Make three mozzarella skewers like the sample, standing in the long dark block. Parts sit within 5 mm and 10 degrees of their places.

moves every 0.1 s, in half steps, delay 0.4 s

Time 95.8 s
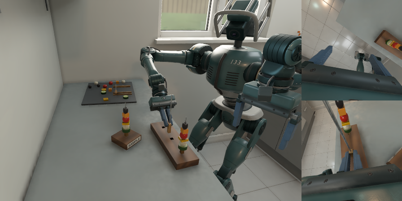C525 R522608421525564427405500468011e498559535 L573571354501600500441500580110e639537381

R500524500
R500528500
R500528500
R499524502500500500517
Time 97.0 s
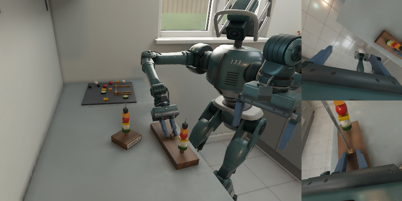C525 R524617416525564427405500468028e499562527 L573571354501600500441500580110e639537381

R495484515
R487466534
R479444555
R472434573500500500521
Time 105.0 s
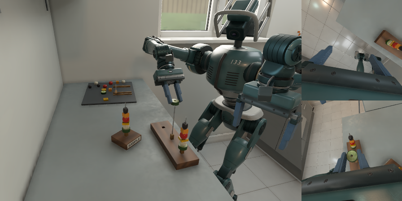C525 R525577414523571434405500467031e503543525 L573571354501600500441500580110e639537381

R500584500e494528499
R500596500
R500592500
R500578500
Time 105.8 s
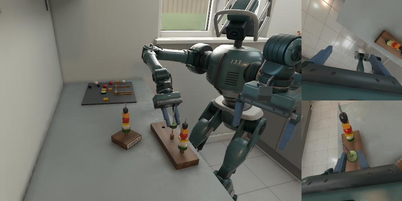C525 R525604414523571434405500467031e501553523 L573571354501600500441500580110e639537381

hold
R500500500
hold
hold
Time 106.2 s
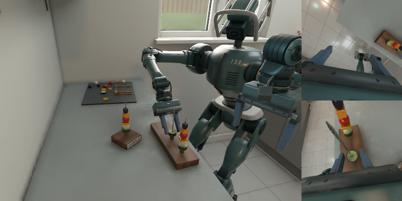C525 R525611414523571433405500468047e501557523 L573571354501600500441500580110e639537381

R496480512
R491460527500500500497
R480440548500504500500
R469432567500510500500
R448450586500522500500
R431480602500534500500e500468612
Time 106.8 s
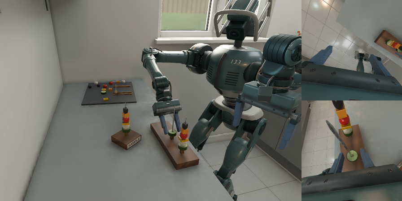C525 R525610415523571433405500468047e500557524 L573571354501600500441500580110e639537381

R420500610500542500500
R420506610500544500500
R418510611500544500500
R418510611503546499500
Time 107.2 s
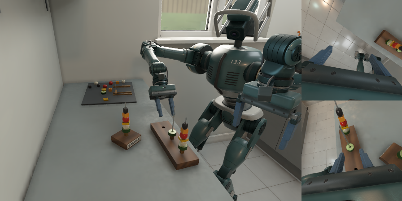C525 R518597428517571431403500476044e498549540 L573571354501600500441500580110e639537381

R418510611503546499500e532516597
R418510611500546500500e538520590
R415508612500546500500e541526588
R415508612502546501500e542528577
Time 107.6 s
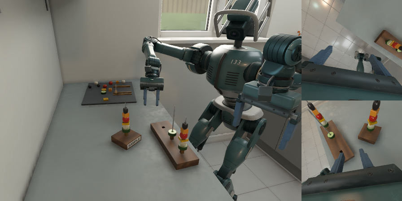C525 R500598452494570429400500508044e501548565 L573571354501600500441500580110e639537381

R415508612502546501500e543526566
R415508612502546501500
R416508614500548500500
R416508614500548500500
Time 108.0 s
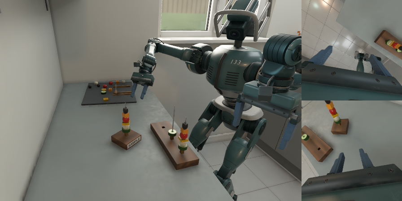C525 R483600476471570435409501542044e508553586 L573570354501600500441500580110e639537381

R417508613502546501500
R417508613502546501500
R414508614500548500500
R416508614500548500500
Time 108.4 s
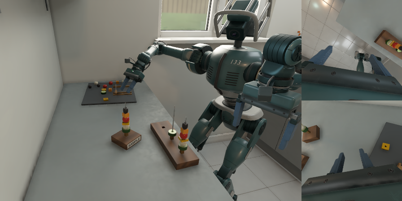C525 R464601501451571449429501570044e517559599 L573571354501600500441500580110e639537381

R417508613500546500500
R418508611500546500500
R416506610502546501500
R416506610502546501500
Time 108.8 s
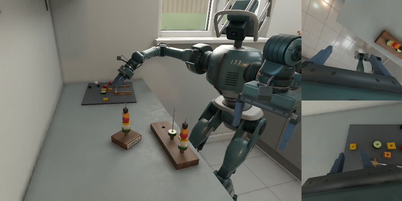C525 R446603525436571470457500590044e523563604 L573571354501600500441500580110e639537381

R418508611500546500500e473482473 Le498500499
R419508609499546502500
R423508600501542503500
R435520586500536500500
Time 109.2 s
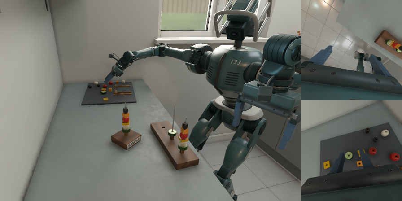C525 R426605553430571496494500600044e521562602 L573571354501600500441500580110e639537381

R456530556500524500500
R479538525500512500500
R493526505
R498510499
